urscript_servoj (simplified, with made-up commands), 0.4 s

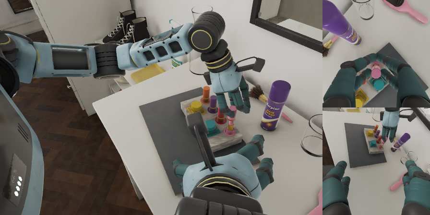R joints 28 36 -8 136 73 -94 62, 424 -111 252, 39 64 -66, 92 -23 32, 112, tips 19 -66 131, 19 66 131, -19 66 131, -19 -66 131. L joints 56 22 -44 88 52 -91 94, 590 81 139, 32 -27 -91, -64 -77 0, 0, tips 19 7 130, 19 -6 130, -19 -17 131, -19 17 131. Torso joints 622. Camera 305 -282 572, 16 71 -69, 95 -31 -10
right: servoj([0.4856, 0.6288, -0.1367, 2.3783, 1.2735, -1.6338, 1.0866])
right: rq_move(0)
right: set_thumb([0.019, -0.066, 0.131])
right: set_index([0.019, 0.066, 0.131])
right: set_middle([-0.019, 0.066, 0.131])
right: set_ring([-0.019, -0.066, 0.131])
left: servoj([0.9852, 0.3839, -0.7683, 1.5320, 0.9053, -1.5861, 1.6404])
left: rq_move(255)
left: set_thumb([0.019, 0.007, 0.130])
left: set_index([0.019, -0.006, 0.130])
left: set_middle([-0.019, -0.017, 0.131])
left: set_ring([-0.019, 0.017, 0.131])
set_torso([0.622])

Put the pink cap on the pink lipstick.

left: servoj([0.9730, 0.3821, -0.7740, 1.5244, 0.8963, -1.5690, 1.6357])
left: set_thumb([0.019, 0.005, 0.129])
left: set_index([0.019, -0.003, 0.129])
left: set_middle([-0.019, -0.012, 0.130])
left: set_ring([-0.019, 0.013, 0.130])
